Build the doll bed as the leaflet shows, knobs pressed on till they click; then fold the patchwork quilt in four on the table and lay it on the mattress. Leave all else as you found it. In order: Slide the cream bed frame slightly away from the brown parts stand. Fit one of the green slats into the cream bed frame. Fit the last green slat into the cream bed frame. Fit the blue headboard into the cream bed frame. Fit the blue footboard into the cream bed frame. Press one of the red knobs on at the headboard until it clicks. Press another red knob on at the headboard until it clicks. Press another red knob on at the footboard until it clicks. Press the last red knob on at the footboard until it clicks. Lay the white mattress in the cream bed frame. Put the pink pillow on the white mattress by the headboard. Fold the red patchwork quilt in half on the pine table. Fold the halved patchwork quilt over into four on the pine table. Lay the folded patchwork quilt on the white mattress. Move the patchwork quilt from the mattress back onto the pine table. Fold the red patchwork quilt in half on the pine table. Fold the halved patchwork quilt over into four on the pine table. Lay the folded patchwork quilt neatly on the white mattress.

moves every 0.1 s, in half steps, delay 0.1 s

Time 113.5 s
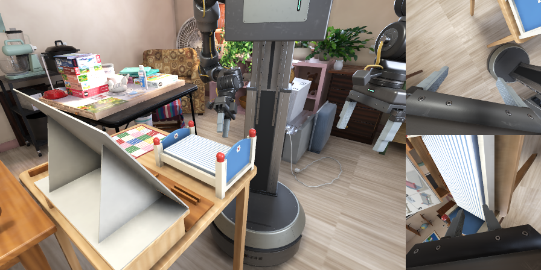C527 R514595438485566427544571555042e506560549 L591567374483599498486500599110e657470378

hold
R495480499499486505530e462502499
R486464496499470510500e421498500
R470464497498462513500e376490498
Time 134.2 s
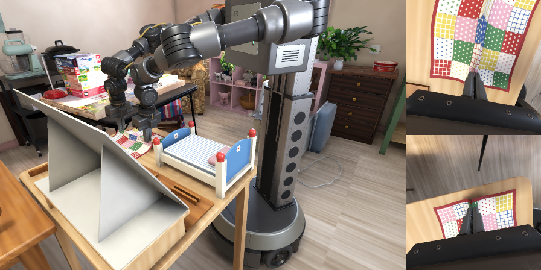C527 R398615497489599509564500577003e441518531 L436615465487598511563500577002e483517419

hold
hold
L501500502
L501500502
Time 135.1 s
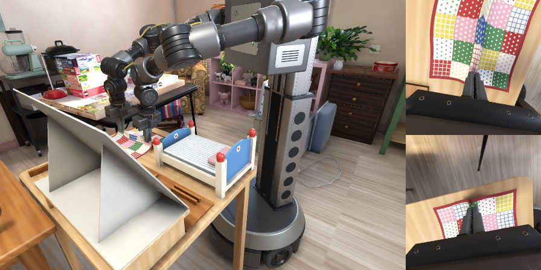C527 R397615497489599509564500577003e441518531 L436615466487599511563499577002e483517419

R484406472 L482406473
R487432473 L488432475
R482446473500498500500 L483446475
R480448474 L480448474
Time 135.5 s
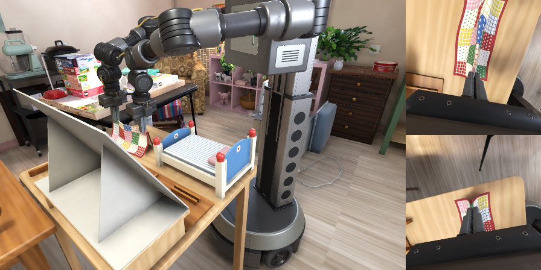C527 R395599492489599508564500577003e441508527 L433599461487598511563500577002e483506414

R481446476 L483446475
R488448479 L487448482
R505480501 L505480501
R523520528 L523520528e498508508
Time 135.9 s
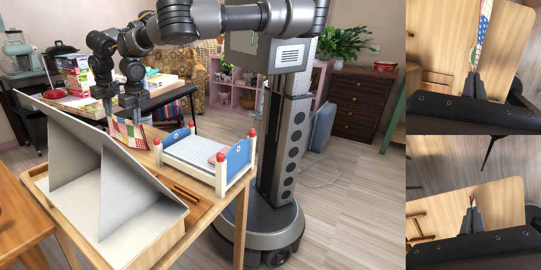C527 R391588487489599508563500578003e444503519 L430588456487598511563499577002e483499411

R538552552502500499500 L538552549e496530516
R544564560e475516596 L545564562e496542525
R553570562e479528595 L554570564e497552530
R554568561e487532589 L554568561e497550534
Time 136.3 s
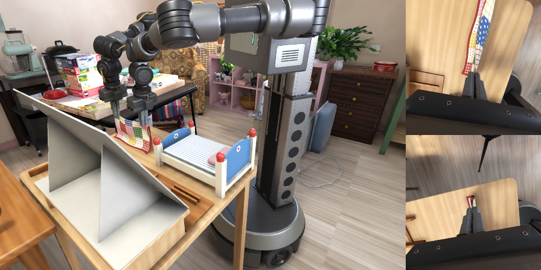C527 R398597496489599509563500578003e439505534 L436596465487599511563500577002e482504414

R554572561 L553570559
R550570561 L552570560
R544564555 L545564557
R539554547 L539554547
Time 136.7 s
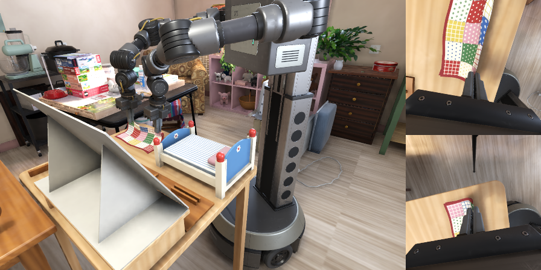C527 R408611508489599509563500578003e437512550 L447611477487599511563499577002e482515422

R532540535 L529540534
R520526523 L520528523
R512514512 L512514512
hold
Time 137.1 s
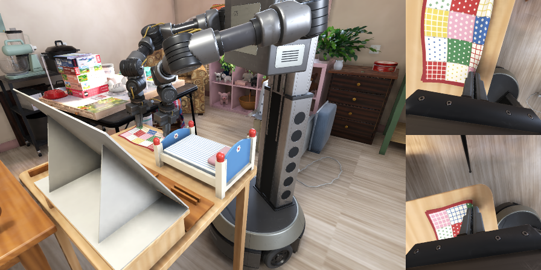C527 R415620516489599509563500578003e437518558 L453619485487599511563500577002e483523427

hold
hold
hold
R500500500500500500538 L500500500500500500538
hold
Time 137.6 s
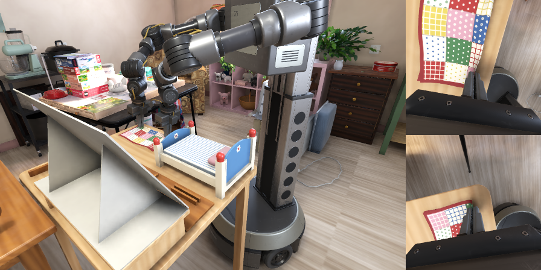C527 R415620517489599509563500578003e437518559 L454620486487598511563500577002e483523428

hold
hold
hold
hold
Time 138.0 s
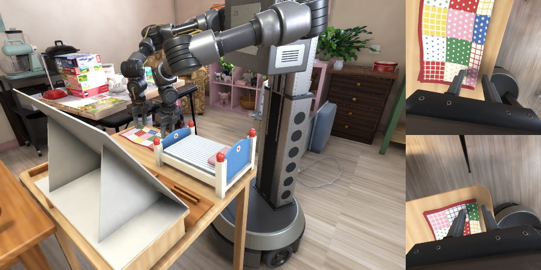C527 R415620517489599509563500578041e437518559 L454620486487599511563500577040e483523428

R500494500 L500494500
R500472500500498500500 L503470498
R497452499500494500500 L509442492e491456484
R496456498499482498500 L519426468497498499500
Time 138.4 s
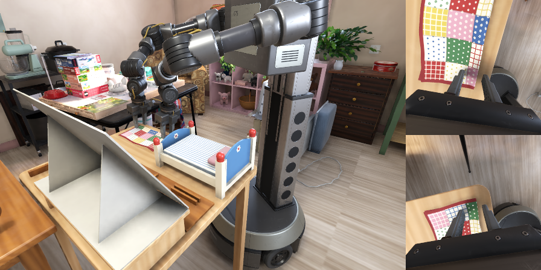C527 R415619517489599509563500578041e437517560 L454618486487599511563499577040e483522427

R497478495498470497500 L529426443496500498500
R494492494498464497500 L537430425497500495500
R492494491498462497500 L538434418497500495500
R490494492498462497500e498484497 L540440414497500495500e515444419
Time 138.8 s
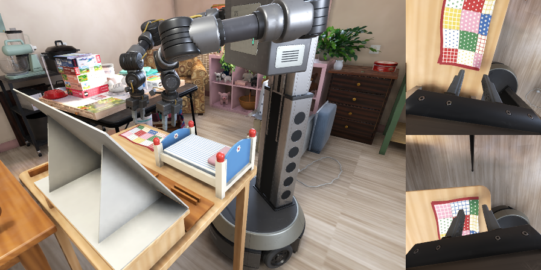C527 R414613516490599507551500586041e436513562 L458605478487599510563500578040e483511416

R491496493498462497500 L542448413497500495500e522448420
R491496493498462497500 L544456409497500495500
R490496492498462497500 L546462404497500495500
R489496490500462496500 L546466401497500495500
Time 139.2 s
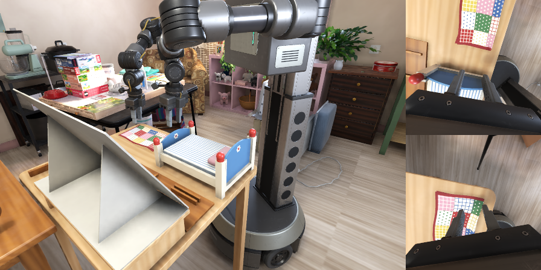C527 R413612515491600503525500597041e436510561 L467593461490599508563500578040e487501399

R492496491500462496500 L546470404497500495500
R492496491498462497500 L547470403495500496500
R492496491498462497500 L547472405495500496500e557470423
R490496492498460497500 L546470404497500495500e566466422
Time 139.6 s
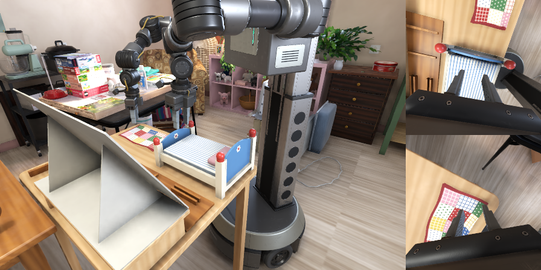C527 R411611513494600500498500600041e436508560 L476586441493600506563500578040e498495381

R491496493498462497500 L546472404497500495500e570466426
R491496493498462497500 L546470401497500495500e576452432
R492496491498462497500 L546470404495500496500e577454438
R491496493498462497500 L546470404e586466440
